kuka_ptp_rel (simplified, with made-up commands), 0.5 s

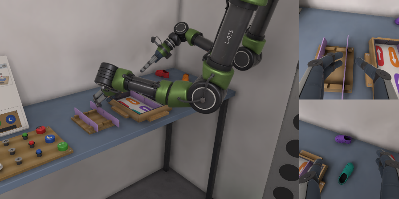R joints 13 4 101 45 -82 57, 618 -245 132, 67 -3 -74, 9 -99 11, 126, tips 0 -75 146, 12 74 147, -12 74 147. L joints 6 5 90 53 -83 48, 607 146 78, 61 -22 -76, -33 -94 0, 30, tips 0 24 146, 12 -23 147, -12 -23 147. Torso joints 688. Base. Camera -73 990 594, 44 -79 -42, -87 -50 4

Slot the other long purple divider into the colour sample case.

L: PTP_REL {A1 0.36, A2 0.20, A3 -1.30, A4 0.37, A5 0.54, A6 -1.53}
L: GRIP(29.2)
